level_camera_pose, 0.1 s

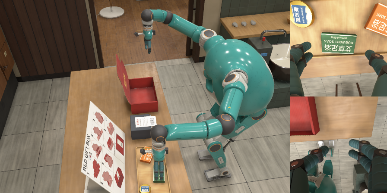R -15 986 1609, 1 100 2, -12 -2 99, 39, tips 0 -29 145, 12 28 147, -12 27 147. L 20 1146 821, -1 100 1, 3 -1 100, 107, tips 0 63 146, 12 -61 147, -12 -61 147. Base. Camera 1218, -3 65 76, 100 4 0
R496747652501600502488498599039t500500500i500500500m500500500 L505786455499600501503499600107t500500500i500500500m500500500 B500500500

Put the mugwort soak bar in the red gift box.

Rm500499500 L505795455499600501503499600107
